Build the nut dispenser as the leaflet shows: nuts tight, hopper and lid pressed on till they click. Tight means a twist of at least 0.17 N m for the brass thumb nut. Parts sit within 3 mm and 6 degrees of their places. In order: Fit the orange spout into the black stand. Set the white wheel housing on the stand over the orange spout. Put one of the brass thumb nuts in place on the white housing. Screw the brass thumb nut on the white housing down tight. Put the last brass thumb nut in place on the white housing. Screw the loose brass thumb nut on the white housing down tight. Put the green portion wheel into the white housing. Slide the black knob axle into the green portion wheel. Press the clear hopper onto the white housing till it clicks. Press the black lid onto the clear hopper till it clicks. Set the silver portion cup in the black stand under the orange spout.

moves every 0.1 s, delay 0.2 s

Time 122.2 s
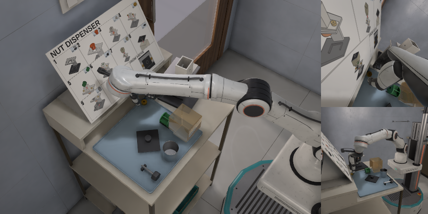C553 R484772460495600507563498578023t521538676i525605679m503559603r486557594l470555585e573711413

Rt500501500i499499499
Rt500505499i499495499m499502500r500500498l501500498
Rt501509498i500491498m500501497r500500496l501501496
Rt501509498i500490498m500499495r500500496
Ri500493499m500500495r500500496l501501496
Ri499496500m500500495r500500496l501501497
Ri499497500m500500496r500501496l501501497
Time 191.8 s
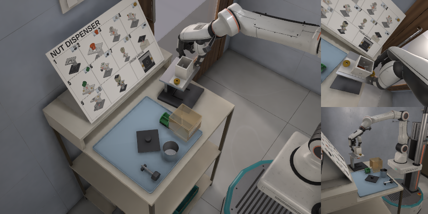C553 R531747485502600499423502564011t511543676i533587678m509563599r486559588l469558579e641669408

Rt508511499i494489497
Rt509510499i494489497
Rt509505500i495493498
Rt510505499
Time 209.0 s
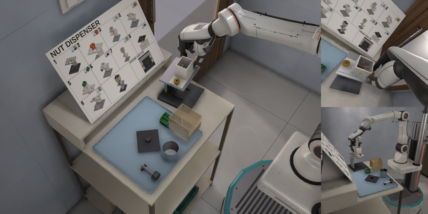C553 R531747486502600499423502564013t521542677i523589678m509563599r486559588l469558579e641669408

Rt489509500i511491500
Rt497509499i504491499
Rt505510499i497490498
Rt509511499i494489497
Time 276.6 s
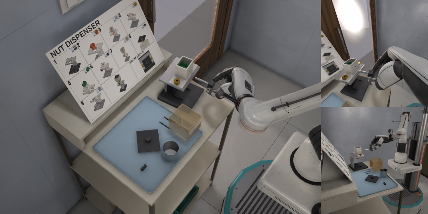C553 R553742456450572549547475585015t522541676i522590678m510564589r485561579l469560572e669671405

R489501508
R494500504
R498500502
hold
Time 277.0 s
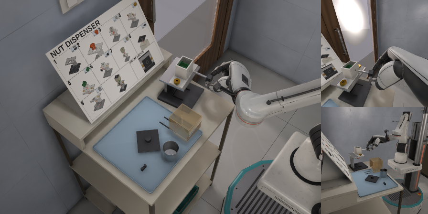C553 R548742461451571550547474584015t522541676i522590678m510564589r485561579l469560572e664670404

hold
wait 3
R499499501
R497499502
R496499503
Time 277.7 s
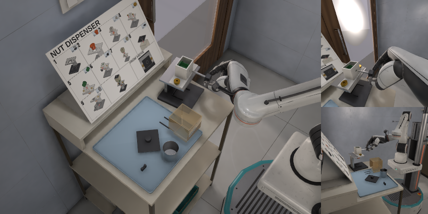C553 R548742461451571550547473584015t522541676i522590678m510564589r485561579l469560572e663670404

R496499503
R496499502
R496499502
R496499503
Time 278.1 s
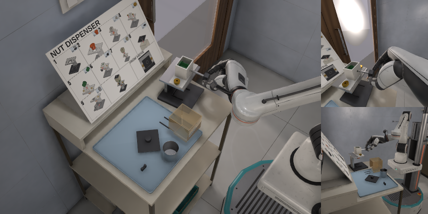C553 R546742462451571550548474584015t522541676i522590678m510564589r485561579l469560572e661670404

R496500503
R496500503
R495499504
R500500500
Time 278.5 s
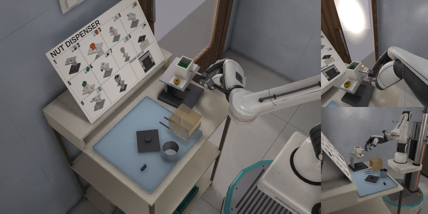C553 R545742463451571550548474584015t521541676i522590678m510564589r485561579l469560572e659670403

R501500499
Rt503518495i502484496
hold
hold
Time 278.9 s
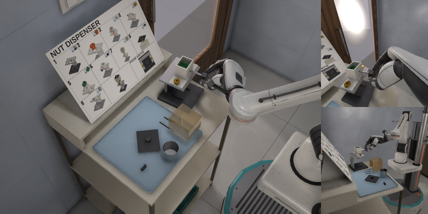C553 R544742463451571550548473584015t521541676i522590678m510564589r485561579l469560572e659670403

hold
R504499498
R507499497
R508499496
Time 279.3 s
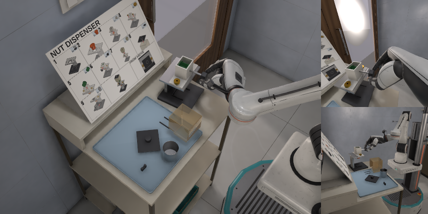C553 R544742463451571550547473584015t522541676i521590678m510564589r485561579l469560572e660670403

R507499496
R505500498
hold
hold
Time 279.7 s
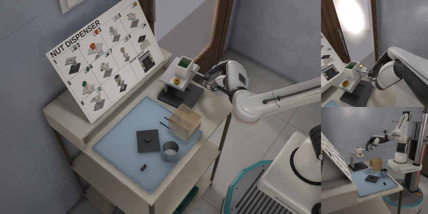C553 R547742461451571550547473584015t522541676i521590678m510564589r485561579l469560572e663670404

hold
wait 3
R499499501
R497499501
R497499502
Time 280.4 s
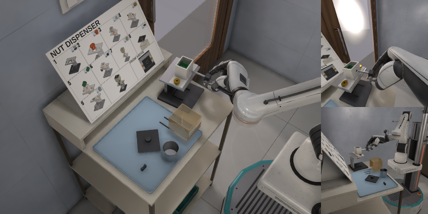C553 R548742461451571550547473584015t522541676i521590678m510564589r485561579l469560572e663670404

R497499502
R496500503
R496500503
R496500503
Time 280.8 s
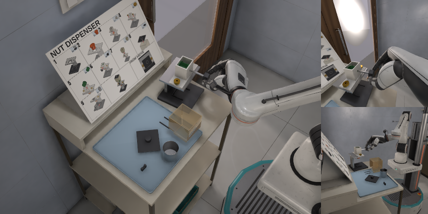C553 R546742462451571550548474584015t522541676i521590678m510564589r485561579l469560572e661670404

R496499503
R496499503
R496499503
R496500503
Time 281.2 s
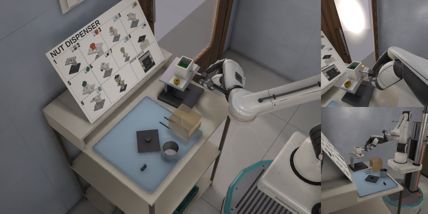C553 R544742463451571550547474584015t522541676i521590678m510564589r485561579l469560572e658670403

R496500503
R496499503
R495499503
R495499503
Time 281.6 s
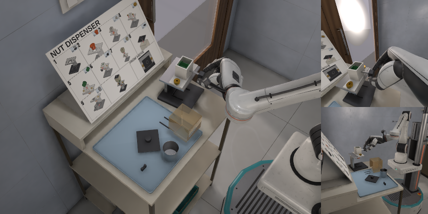C553 R542742464451571550548473584015t522541676i521590678m510564589r485561579l469560572e656669403

R496500503
R497499503
R496499503
R496499503
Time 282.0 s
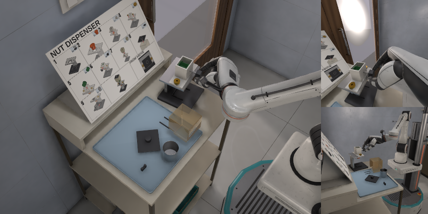C553 R539742465451571550547473584015t522541676i521590678m510564589r485561579l469560572e654669403

R496500503
R496499503
R496499504
R496499504
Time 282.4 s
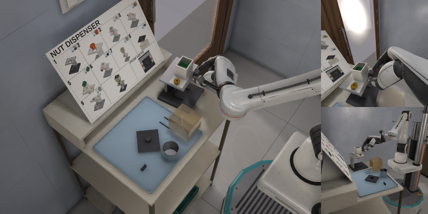C553 R537742466451571550547473584015t522541676i521590678m510564589r485561579l469560572e652669403

R496500503
R496500502
R496499503
R497499503
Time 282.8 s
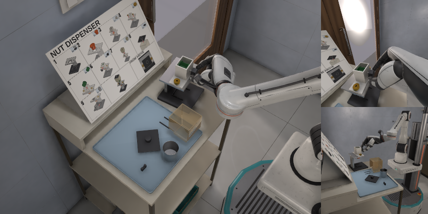C553 R535742468451571550547473584015t522541676i521590678m510564589r485561579l469560572e649669403

R498499502
hold
hold
Rt502515496i502485495
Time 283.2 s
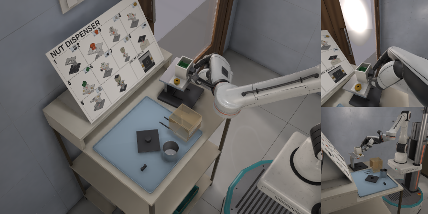C553 R533742469451571550547473584015t522541676i521590678m510564589r485561579l469560572e648669403

Rt501507498i501493498
Rt500499500i500501500
hold
Rt500499500i500502500
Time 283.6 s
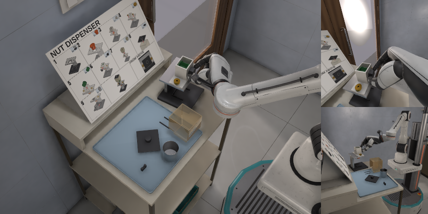C553 R533742469451571550547473584015t522541676i521590678m510564589r485561579l469560572e648669403

R501500500t500498500i500502500
Rt500496500i500504500
Rt500491500i500509500m500498507r500498506l501497504
Rt500487500i500514500m499499508r500498505l500498504
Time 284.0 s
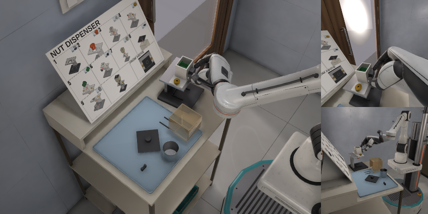C553 R533742469451571550547473584019t521539676i521593678m510564589r485561579l469560572e648669403

Rt500484500i500516500m499499508r500498510l500499506
Rt500483500i500517500m499500508l501499503
Rt500482500i500517500m500499508r500500505l502497505
Rt500482500i500517500m500499506r500500503l502498504
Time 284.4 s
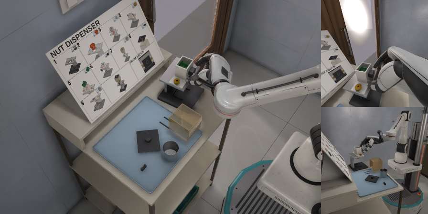C553 R533742468451571550547473584043t521522676i521610678m509563598r486558588l468558578e648669403

Rt500482500i500517500r500500503l501499505
Rt500489500m500500501l500500503
Rr500499501
R501499500r500499501
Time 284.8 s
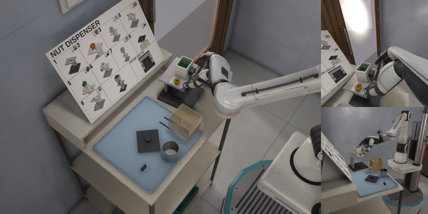C553 R533742468451571550547473584073t521502677i521631678m509562605r486558592l470555583e648669403

R507497497499499500500
R515494492
R518492492495496498500
R515492494490492495500
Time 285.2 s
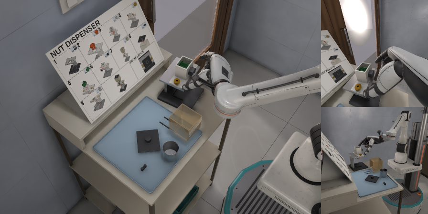C553 R535741468451572549547474584081t521497677i521636678m509562605r486557594l469555584e652669403

R513492496488490493500
R512492496487489493500
R510492496487489493500
R508491495488489494500
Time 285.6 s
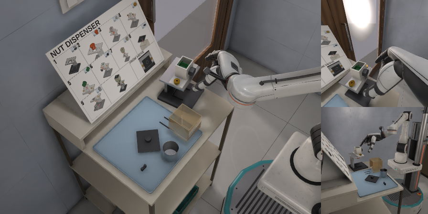C553 R542739464452582533535483592081t521497677i521636678m509562605r486557594l469555584e666671401

R506491494488489494500
R504491493487489493500
R503491492487489493500
R502491492488489493500
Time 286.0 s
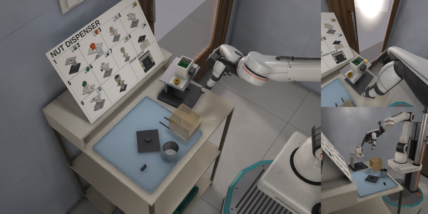C553 R545737460458590508518500598081t521497677i521636678m509562605r486557594l469555584e671672397

R502492492488489494500
R502493492487489493500
R502493492488490493500
R501493492488490493500
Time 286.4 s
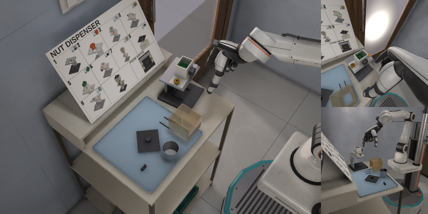C553 R547733454468593483502518598081t521497677i521636678m509562605r486557594l469555584e666671396

R499495492487489493500
R498497493487489493500
R498498493487489494500
R497499493487489494500
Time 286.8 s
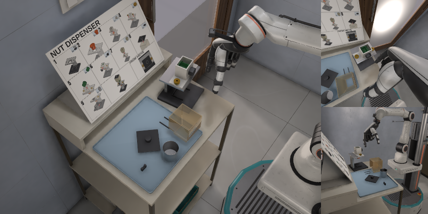C553 R547731449483591462490537592081t521497677i521636678m509562605r486557594l469555584e657670398

R495500493490489497500
R494500491493490502500
R494501489497491508500
R493502488501493513500
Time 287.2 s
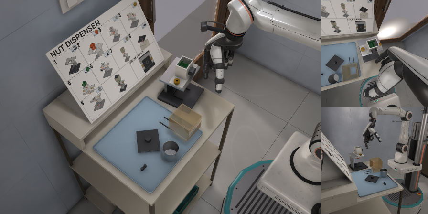C553 R546730445496584447480552583081t521497677i521636678m509562605r486557594l469555584e650669402

R490504489503494516500
R487506489503493517500
R486508490503493517500
R486509491503494517500
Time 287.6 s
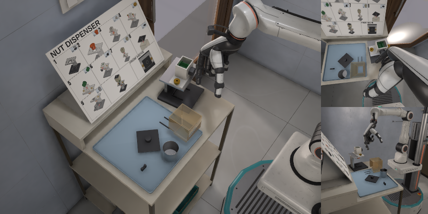C553 R541732439488582445458546578081t521497677i521636678m509562605r486557594l469555584e657670398

R487511492502494518500
R490513494502494518500
R493516496503495518500
R496519498503495517500
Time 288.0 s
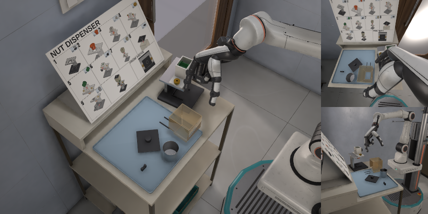C553 R534736435475579444439532573081t521497677i521636678m509562605r486557594l469555584e662671394

R500521499502495517500
R502523500502495516500
R501524500502496514500
R499524498502497510500
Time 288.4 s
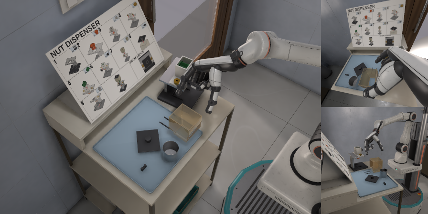C553 R531743433463574443427515567081t521497677i521636678m509562605r486557594l469555584e664671392

R499520497501499506500
R498515496500500503500
R499509497
hold
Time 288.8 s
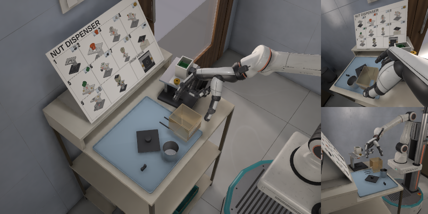C553 R530752432455569443422501562081t521497677i521636678m509562605r486557594l469555584e661671393

hold
hold
hold
R498505497t500505500i500496500
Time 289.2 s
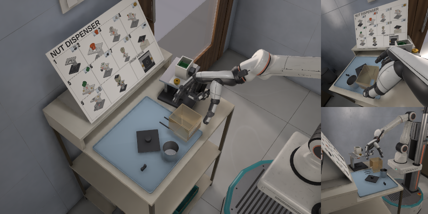C553 R530754431455568443422501563081t521497677i521636678m509562605r486557594l469555584e661670393

R496511495499499500500
R496513495t500505500
R497510496t500504500i500497500
R498507496i500497500
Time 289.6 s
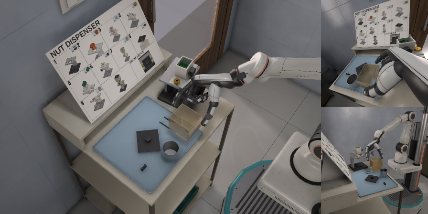C553 R528758430455568442421501562074t521502677i521632678m509562605r486557594l469555584e659670395

R498505497i500497500
R499503499t500506500i500496500r500500499
R500502500t500501500i500499500r501500500
Rt500506500i500495500r500500499
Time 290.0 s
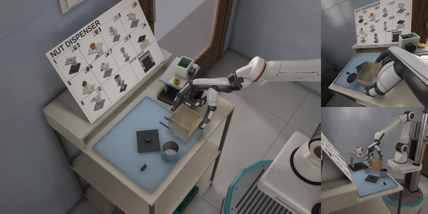C553 R527760428455568442421501562069t521505677i521629678m509562605r486557594l469555584e658670396

Rt500498500i500501500r500500501
Rr499500500
Rt500496500
Rt500503500i500498500
Rt500505500i500497500
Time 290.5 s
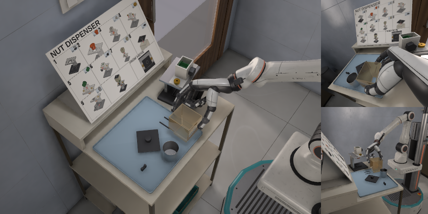C553 R527761428455568442421501562066t521507677i521627678m509562605r486557594l470555584e657670396

Ri500497500
Rt500504500i500497500
Rt500504500i500497500
Rt500504500i500497500
Rt500499500i500496500
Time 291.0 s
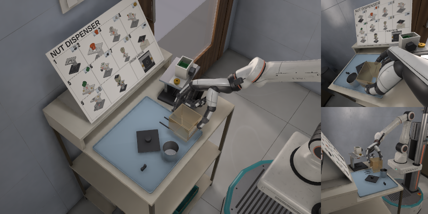C553 R527761428455568442421501562060t521511677i521624678m509562605r485557594l469555584e657670396

Rt500509500i500491500m500500499r500500498l501501499
Rt501521499i501481499m500500495r501500496l501501497
Rt502531497i502473498r501500496l501501496
Ri502473498m500500495r500500496l501501496
Rt502531496i503470497m500500496r500500496l501501496
Ri502470497m500500496r500500496
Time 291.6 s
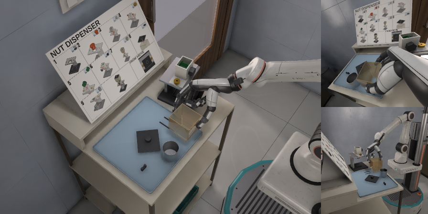C553 R527761428455568442421501562056t521514677i521621678m509562600r486557590l470556581e657670396

Rm500500496r500501496l500501497
Rm500500496r500501496l500501497
R501497500m500500496r500501496l500501497
R501488500m500500496r499501496l500501497
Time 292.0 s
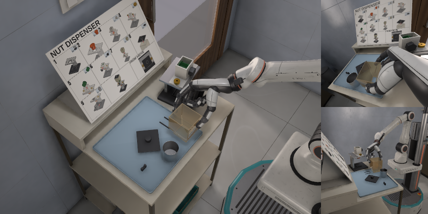C553 R527761428455568442421501562056t521514677i521621678m509562594r486558584l470558576e657670396

R500476500499501499500
R500467501499505497500i503470497m500502497r499502498l500501498
R501462503499508495500
R501459508498510494500
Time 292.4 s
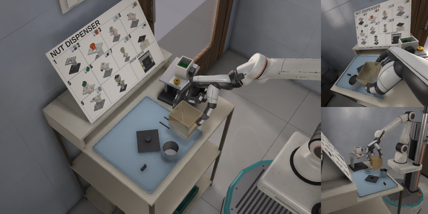C553 R527753429455568442424504565056t521514677i521621678m509563590r486559580l469559573e662671393

R501459515498511493500t501530496r500502499
R501457520498512493500
R501455522498512492500
R501453524498513491500
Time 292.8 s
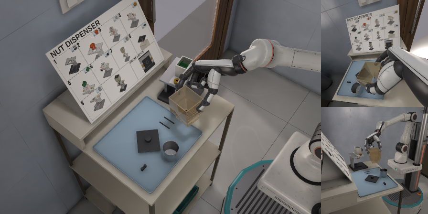C553 R527737434453571448435512575057t521515677i521621678m509564589r486560579l469560572e668672391

R500453525498513491500
R500456526498514491500
R501464526499514492500
R501472524501515495500
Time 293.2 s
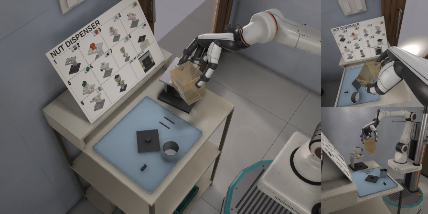C553 R527716446452576457457523588057t520515677i521621678m509564589r486561579l469560572e664671393

R501483517503515499500
R502491511504516502500
R502493510505516504500
R502494511506516504500
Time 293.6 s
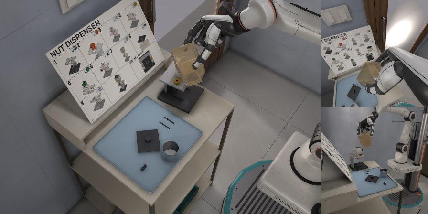C553 R527707456445579472480521596057t521515677i521621678m509564589r486561579l469560572e663671395

R502496511505517503500
R501497511505517503500
R501498512505516503500
R501499513505516503500
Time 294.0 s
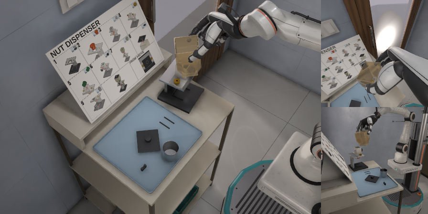C553 R528704461436577491502513599057t520515677i521621678m509564589r486561579l469560572e666671395

R500499513505517503500t503530496
R500499512505517503500
R500500512505517503500
R500504510505516502500
